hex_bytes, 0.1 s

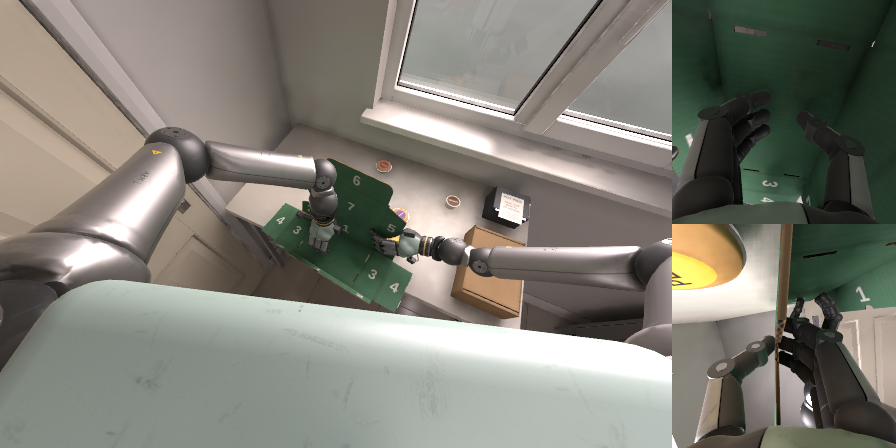R 127 669 321, -85 36 38, -44 -10 -89, 0, tips 0 -17 143, 23 1 145, 0 -2 143, -23 -5 144. L -41 720 326, -3 100 -5, 47 5 88, 30, tips 0 24 144, 23 -23 146, 0 -24 147, -23 -23 147. Base. Head 7 61. Camera 753, 0 88 48, 100 0 0

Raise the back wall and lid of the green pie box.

800800800800800800FFF8008008008008008008008008008008008008B38027207E876083FB818007F07F4800800800800800800800800800800800800800800
